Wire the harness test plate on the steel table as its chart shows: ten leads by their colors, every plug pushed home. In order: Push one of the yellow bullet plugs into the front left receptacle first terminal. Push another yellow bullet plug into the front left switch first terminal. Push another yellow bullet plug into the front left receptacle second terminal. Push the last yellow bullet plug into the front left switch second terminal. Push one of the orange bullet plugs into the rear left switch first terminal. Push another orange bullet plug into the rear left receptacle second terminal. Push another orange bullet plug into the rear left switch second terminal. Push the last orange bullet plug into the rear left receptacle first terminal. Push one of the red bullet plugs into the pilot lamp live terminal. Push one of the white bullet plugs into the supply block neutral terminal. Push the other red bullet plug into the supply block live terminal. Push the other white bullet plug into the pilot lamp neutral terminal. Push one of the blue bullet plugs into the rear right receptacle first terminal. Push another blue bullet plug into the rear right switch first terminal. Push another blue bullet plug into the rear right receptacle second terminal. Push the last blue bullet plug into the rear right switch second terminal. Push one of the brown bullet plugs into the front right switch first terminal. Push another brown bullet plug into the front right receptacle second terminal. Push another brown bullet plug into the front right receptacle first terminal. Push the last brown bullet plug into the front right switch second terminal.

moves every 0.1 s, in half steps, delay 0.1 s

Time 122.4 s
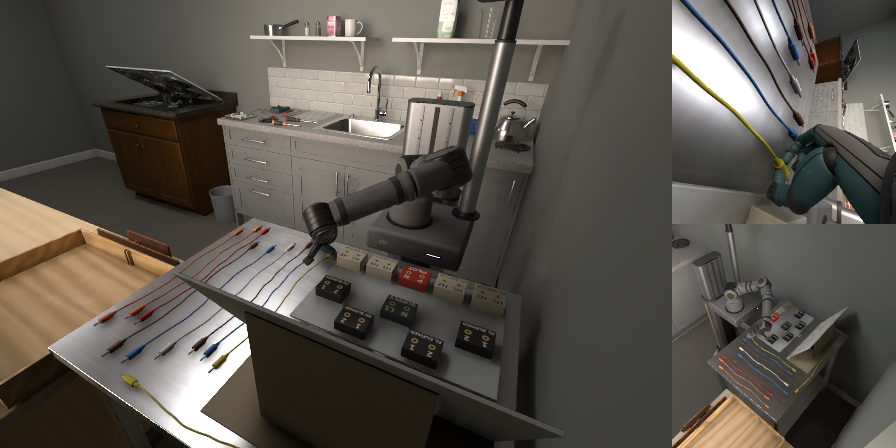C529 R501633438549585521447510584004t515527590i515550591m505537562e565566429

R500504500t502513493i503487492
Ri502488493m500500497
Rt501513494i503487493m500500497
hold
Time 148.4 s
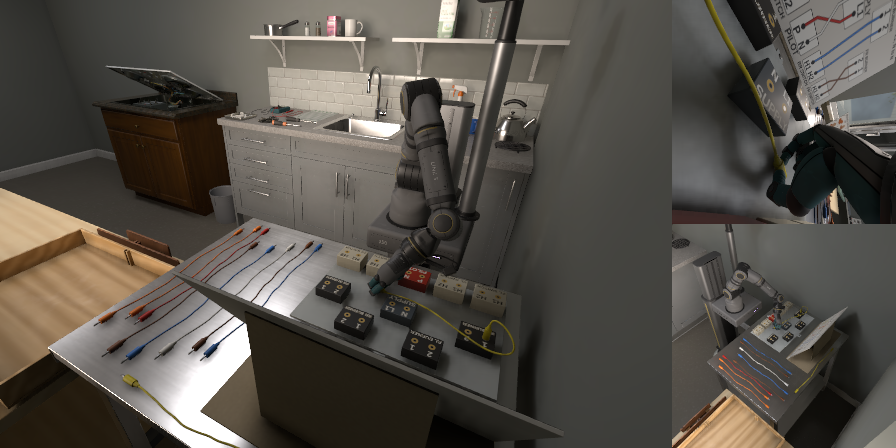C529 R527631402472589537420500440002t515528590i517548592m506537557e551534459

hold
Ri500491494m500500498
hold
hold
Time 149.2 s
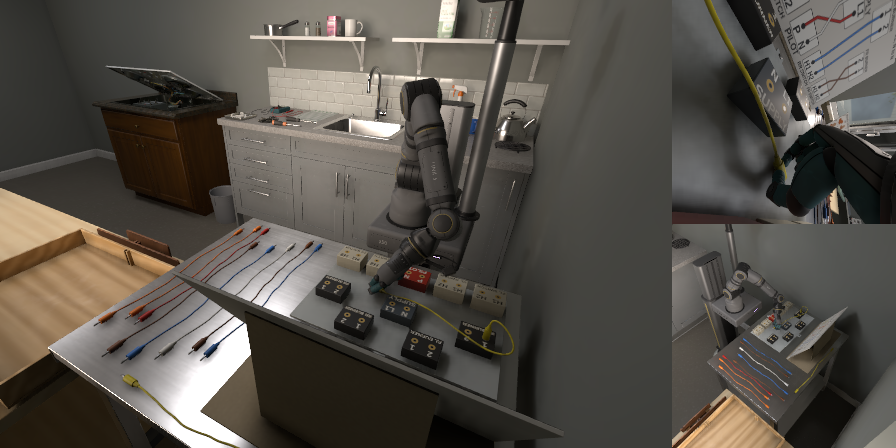C529 R527631402472589537420500440002t515528591i515548592m506537553e551534459

R497484500
R497462500
R497418500
R500380500499500498500
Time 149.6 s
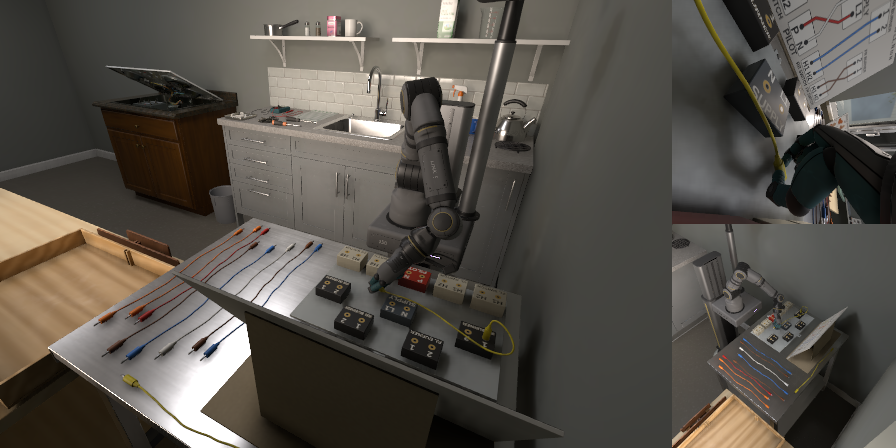C529 R527626401472589537420500440002t515528591i515548592m506537553e552532462

R504344499498496494500
R516330498498492487500
R532346497497482475500
R551378493494472460500
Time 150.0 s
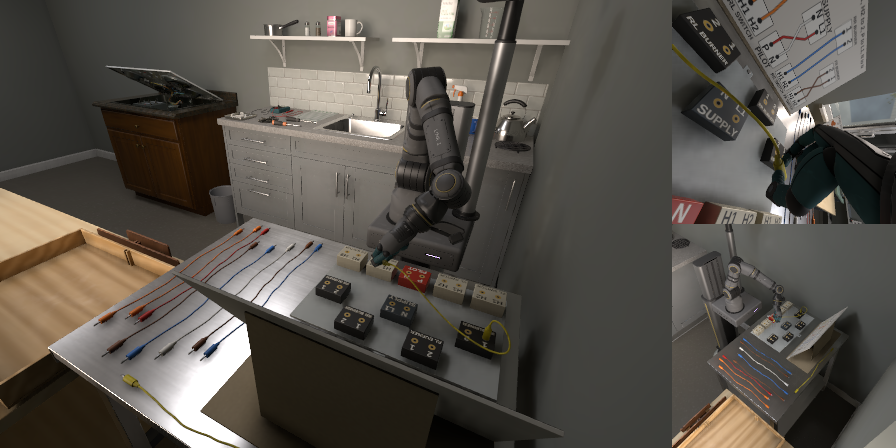C529 R529601401476591535423503437002t515528591i515547592m506537553e559527476

R572424487491460443500
R590458482489448429500
R607482477485438415500
R618492472482432407500
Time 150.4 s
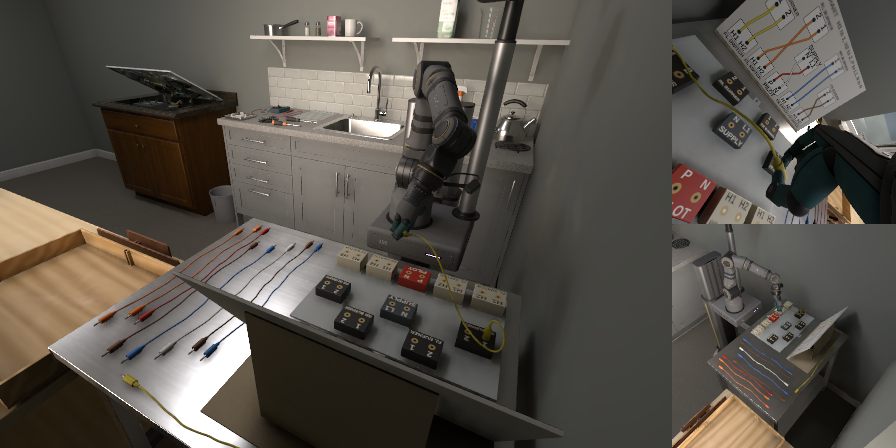C529 R541592400496596528441521422002t515528591i515547591m506537553e564525486

R624498470479430399500
R627500468478428398500
R627504468480428396500
R627504468480430396500
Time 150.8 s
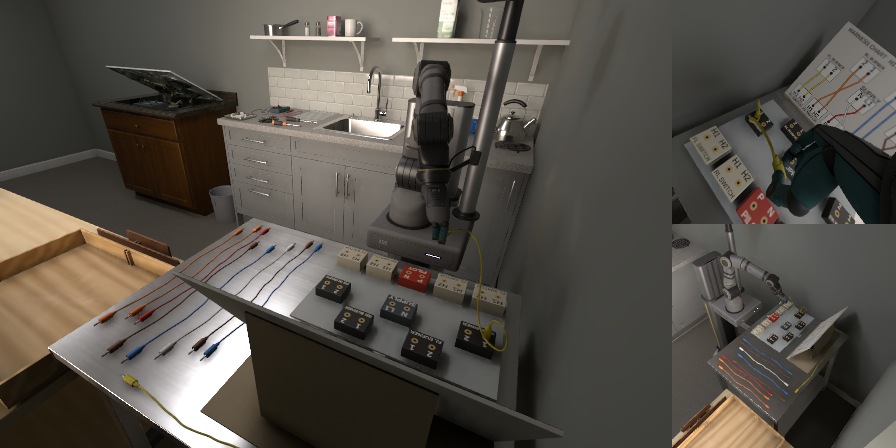C529 R563591395536589526491531405002t515528591i515547591m506537553e561526482

R618504469481434402500
R608506472483442411500
R591516476486452426500
R573530482491460440500e440552410
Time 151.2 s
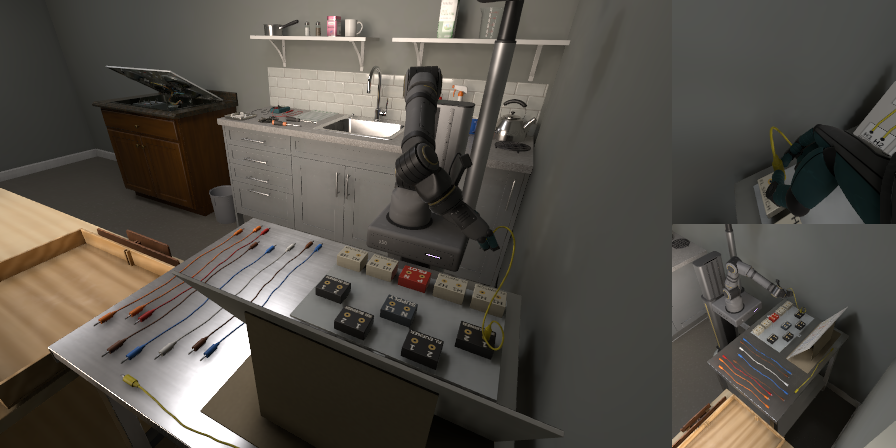C529 R583591391565566537538515409002t515528591i516547591m506537553e551530467

R551558488494472457500
R531584492497482472500
R516602498t500508496i501493497m500501499
R508608501t500507496i501494497
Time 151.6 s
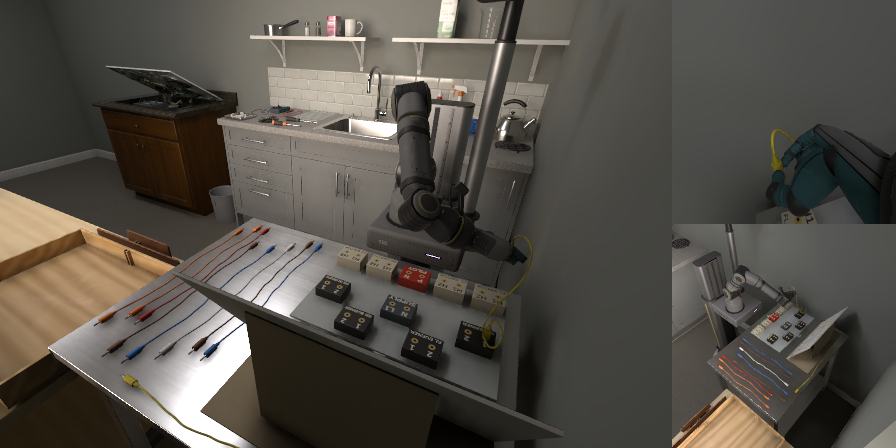C529 R592602389573550547554500416002t515527591i515547591m506537553e544539455

R501592502499500498500t500508496i501493497
R500566500t501509495i502492495
R498538501
Rt501508496i502493496
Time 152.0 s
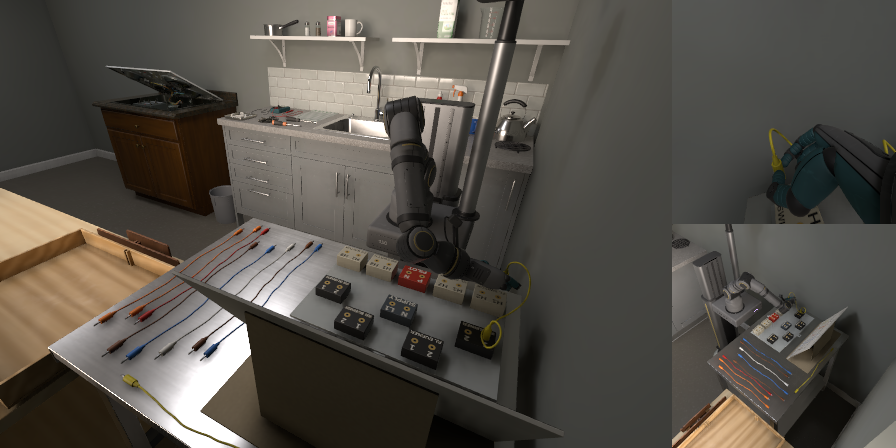C529 R592614389573550547554500416002t515528591i516547592m506538552e540545449

Rt500505498i500495498
Rt500503498i499496498
Rm500500501
hold
